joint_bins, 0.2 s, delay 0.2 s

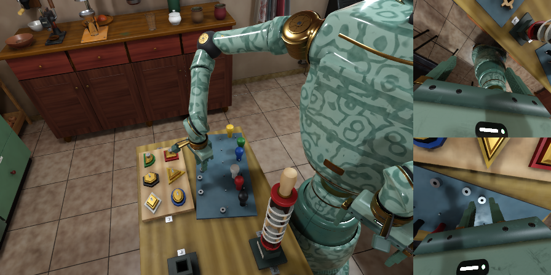R joints 59 70 -94 106 84 -68 68, 347 -379 48, -1 0 -100, -9 -100 0, 31. L joints 90 45 -104 142 102 -99 130, 282 157 220, 4 0 -100, 0 -100 0, 110. Torso joints 382. Base. Camera 687 140 810, -42 -58 -70, -78 63 -6

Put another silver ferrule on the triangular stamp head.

127 127 128 127 127 129 128 71 128 128 128 128 128 128 128 255 128 128 128 128
